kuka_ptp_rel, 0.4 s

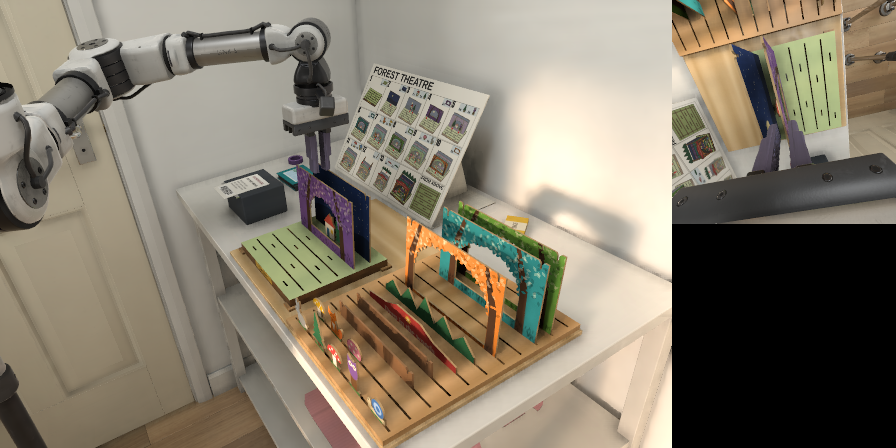R joints -64 98 87 99 -100 -93 54, 732 118 206, -4 -1 -100, -100 0 4, 13. Torso joints 682. Base. Camera 344 -685 591, 39 77 -50, 86 -50 -9

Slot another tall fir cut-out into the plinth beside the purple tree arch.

SET_base({forward -9.1, left -25.9, turn_left 0.00})
